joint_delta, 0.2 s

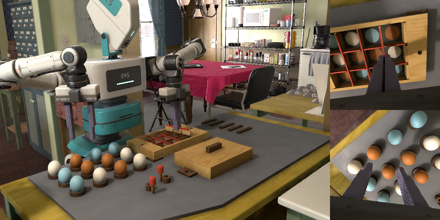R joints 142 69 -125 101 -71 101 -103, 404 -407 138, 0 0 -100, 76 65 0, 55. L joints 114 11 -103 88 110 -81 68, 458 0 73, 7 -1 -100, 9 100 0, 2. Torso joints 282. Base. Camera 1308 -964 494, -66 70 -26, 73 68 -3

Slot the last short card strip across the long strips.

L491501495506493507505498 B500500500
